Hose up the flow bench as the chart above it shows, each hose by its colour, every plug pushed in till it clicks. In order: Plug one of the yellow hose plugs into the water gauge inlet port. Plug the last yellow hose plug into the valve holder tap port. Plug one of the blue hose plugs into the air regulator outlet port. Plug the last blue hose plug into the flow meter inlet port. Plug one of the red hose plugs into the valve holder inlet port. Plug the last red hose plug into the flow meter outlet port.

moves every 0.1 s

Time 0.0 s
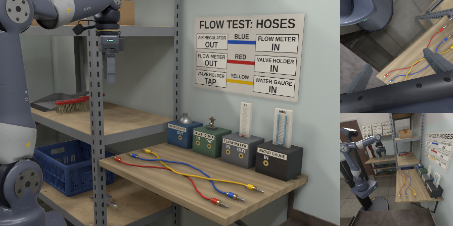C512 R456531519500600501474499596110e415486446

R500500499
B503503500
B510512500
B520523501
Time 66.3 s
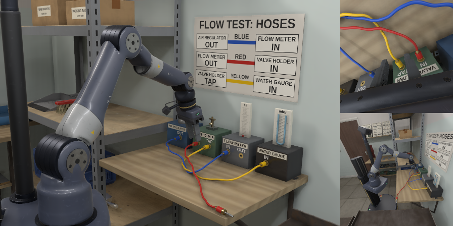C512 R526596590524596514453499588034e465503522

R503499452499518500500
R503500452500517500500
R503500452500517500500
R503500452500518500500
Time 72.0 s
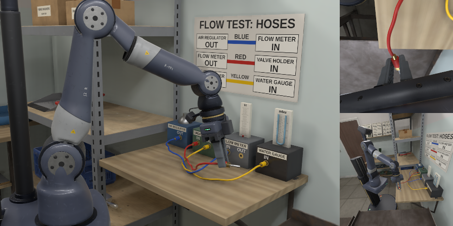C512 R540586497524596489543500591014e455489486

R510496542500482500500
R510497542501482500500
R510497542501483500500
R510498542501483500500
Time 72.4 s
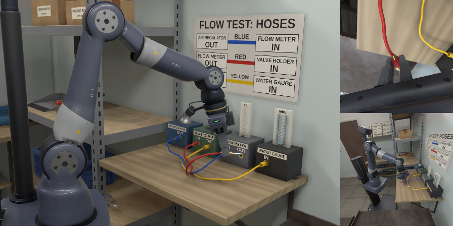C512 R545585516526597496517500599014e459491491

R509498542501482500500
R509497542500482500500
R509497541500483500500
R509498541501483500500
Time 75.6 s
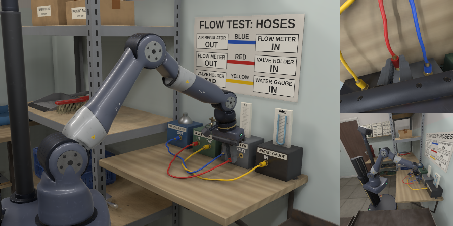C512 R557607563519597518432500573014e484509513

R503498503
R502499503
R503499503501500499500
R503499502
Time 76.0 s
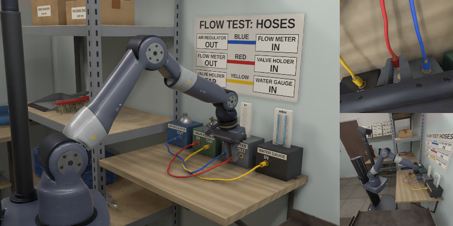C512 R559607565519596518431500573014e485511514

R503499502
R503499502
R504499503
R503499503
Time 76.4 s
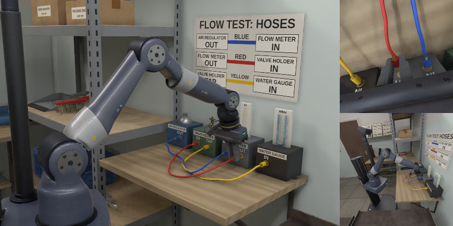C512 R560607566520596519431500573014e486512515

R503499503
R503499503
R504499504
R505499505
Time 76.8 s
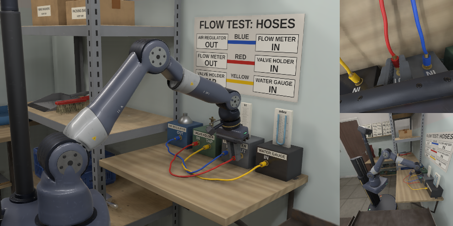C512 R561607568519596518432500573014e487513516

R504499504
R504499504
R506499505
R507499506
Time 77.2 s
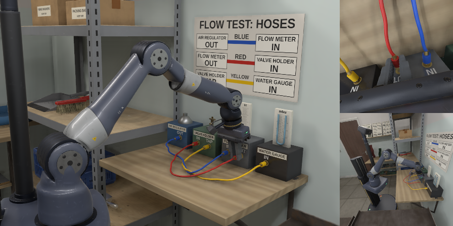C512 R562607568518597517432500573014e488515516

R508499507501500499500
R508499508
R507499506
R506499505
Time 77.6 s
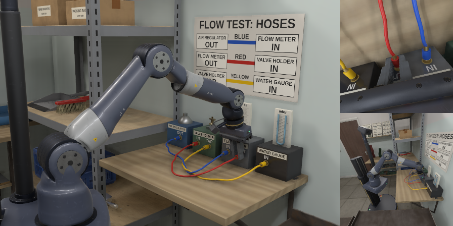C512 R564607570518597517432500573014e489516518

R504499503
R502499502
R500499500
R498499499
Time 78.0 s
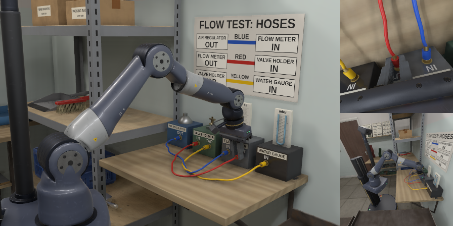C512 R564607570519597518432500573014e489516517

R498499498
hold
hold
R498499499500500500520
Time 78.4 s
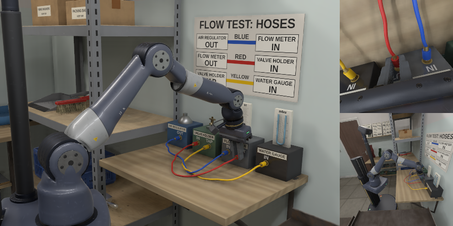C512 R564607570519596518432500573014e488516517

hold
hold
hold
hold
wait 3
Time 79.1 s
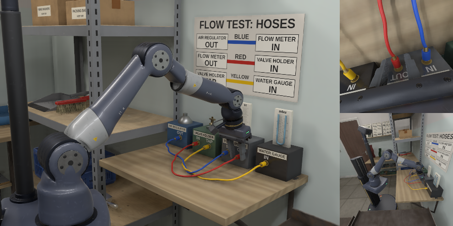C512 R564607570519596518432500573034e488515517

hold
hold
R500498498
hold
R499499498
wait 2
R497489496
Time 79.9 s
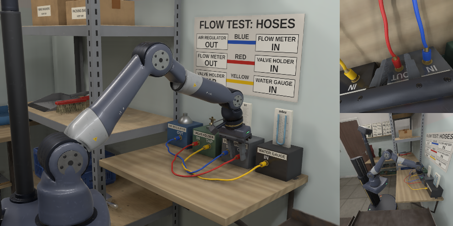C512 R564607570519596518432500573034e488515517

R494477493
R488465489
R484459485
R479457480
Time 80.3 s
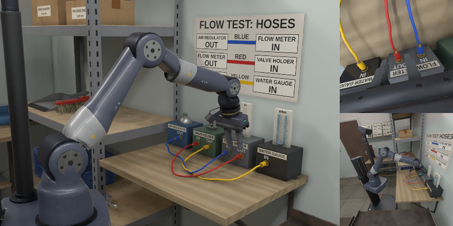C512 R559594565520596518432500573034e481507512

R477461477
R476467478
R477472479
R483479484
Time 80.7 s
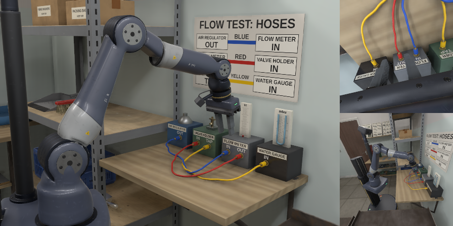C512 R549579556520596518432500573034e469497503

R488485488
R494493494
R498498498
hold
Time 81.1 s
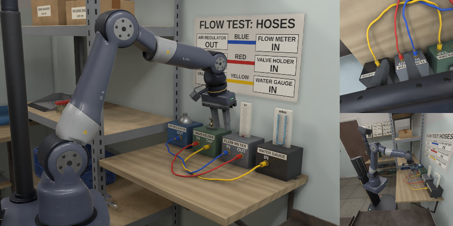C512 R546575553519596518432500573034e466495501

hold
hold
hold
hold
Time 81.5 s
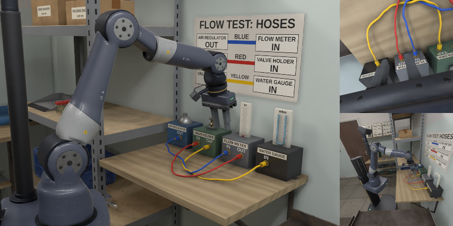C512 R546575553519596518432500573034e466495501

hold
hold
hold
hold
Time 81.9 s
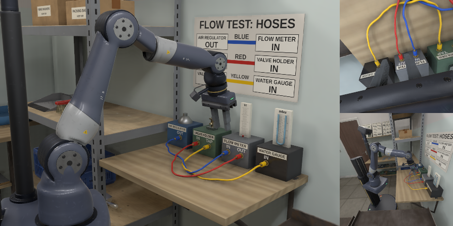C512 R546575553519596518432500573034e466495501

done
